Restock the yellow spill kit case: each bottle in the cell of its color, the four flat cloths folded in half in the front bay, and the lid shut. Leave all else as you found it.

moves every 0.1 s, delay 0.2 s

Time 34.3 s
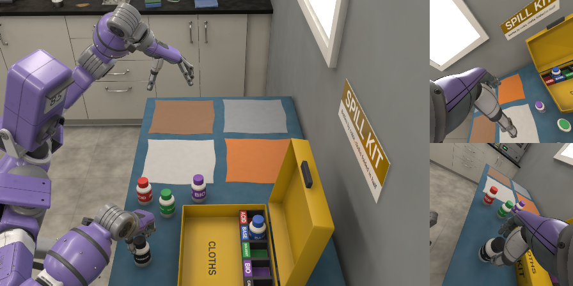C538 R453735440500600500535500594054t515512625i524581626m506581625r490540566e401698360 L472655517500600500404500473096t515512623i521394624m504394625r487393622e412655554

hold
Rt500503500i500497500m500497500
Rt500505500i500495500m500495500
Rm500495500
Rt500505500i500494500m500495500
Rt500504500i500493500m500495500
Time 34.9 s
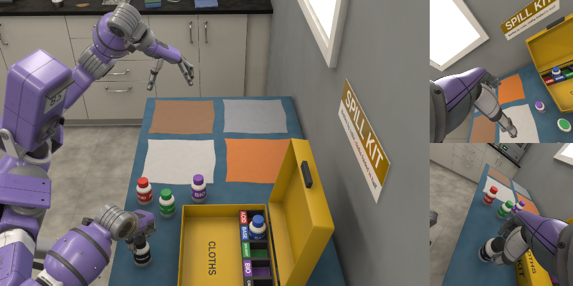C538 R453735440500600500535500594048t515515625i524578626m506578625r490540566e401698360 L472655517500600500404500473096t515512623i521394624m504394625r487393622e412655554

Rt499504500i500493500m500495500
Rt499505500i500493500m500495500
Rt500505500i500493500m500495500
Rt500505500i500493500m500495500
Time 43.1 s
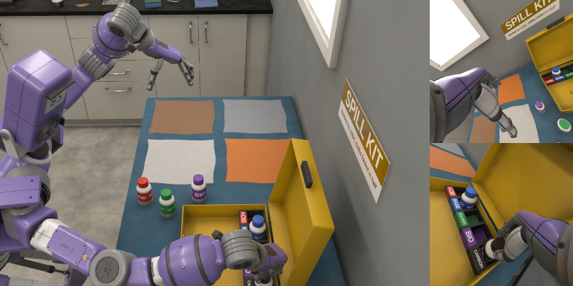C538 R537733413500600500581500559025t514525625i524565626m505565626r490544555e449706395 L472655517500600500404500473096t515512623i521394624m504394625r487393622e412656554

Rt500499500i500501500
Rt500499500i500502500m500502500
Rt500498500i500502500m500503500
Rt500496500i500507500m500507500r500499502
Rt501491499i500511499m500511499r500498505
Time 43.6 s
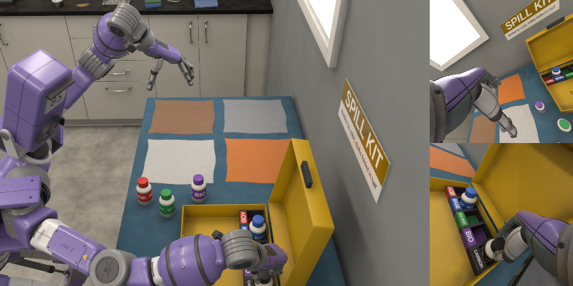C538 R537733413500600500581500559030t514522625i524567626m505567626r490544555e449706395 L472655517500600500404500473096t515512623i521394624m504394625r487393622e412656554

Rt501494499r500497506
Rt501497500i500505500m501505500r500498507
Ri500501500r500499505
Rt500501500r500500504
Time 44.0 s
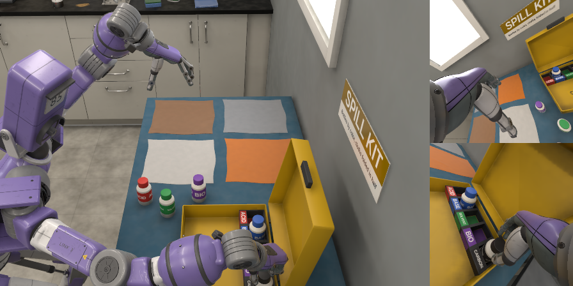C538 R537733413500600500581500559048t515515624i524577625m505577625r490541561e449706395 L472655517500600500404500473096t515512623i521394624m504394625r487393622e412656554

hold
hold
R500493499t500497500i500504500m500504500r500500501
R500485500
R499474501
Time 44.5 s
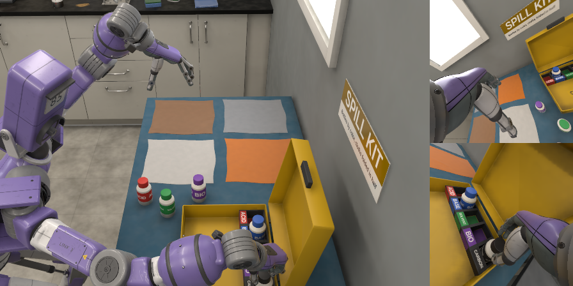C538 R537733413500600500581500559047t515516624i524577625m506578626r490541565e449706395 L472655517500600500404500473096t515512623i521394624m504394625r487393622e412656554

R498469503
R493470508500499500500
R486477514500498500500
R478486522500498500500
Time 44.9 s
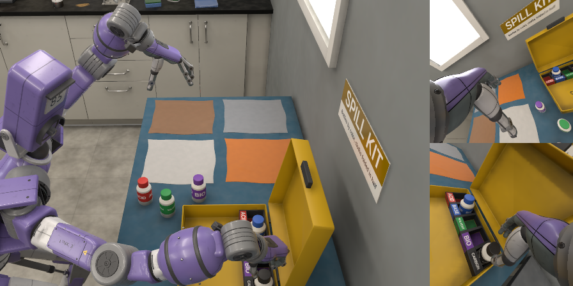C538 R537724413500600500581500559054t515513624i524581625m506581626r490540566e451701397 L472655517500600500404500473096t515512623i521394624m504394625r487393622e412656554

R472495529500497500500
R469500533500497500500
R468500534500496501500e488508484
R468501533501496501500e491503487
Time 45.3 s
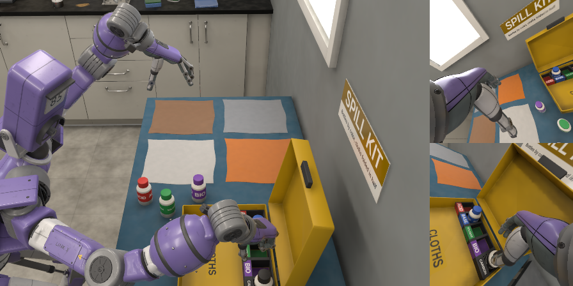C538 R529718421501600500579500561054t515513624i524581625m506581626r490540566e447703392 L472655517500600500404500473096t515512623i521394624m504394625r487393622e412656554

R469501533501496501500
R468501534501497500500
R469500533500497500500
R469500533500496501500
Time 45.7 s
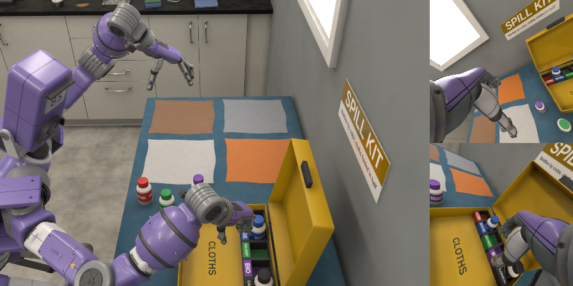C538 R516718435500600500576500565054t515513624i524581625m506581626r490540566e443706386 L472655517500600500404500473096t515512623i521394624m504394625r487393622e412656554

R469500534501496501500
R468500534501497501500
R468500533500497500500
R468500534500496500500
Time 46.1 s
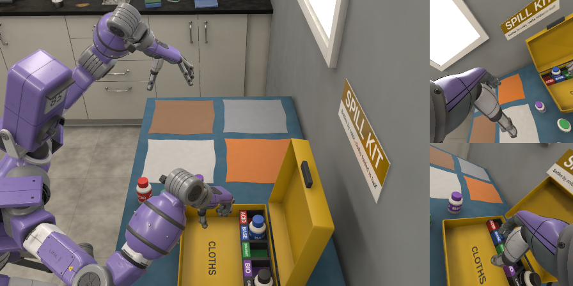C538 R503718448501600500573500569054t515513624i524581625m506581626r490540566e442707385 L472655517500600500404500473096t515512623i521394624m504394625r487393622e412656554

R468500534500496501500e506498507
R468500534500496501500
R469500533500497500500
R469500534501496500500
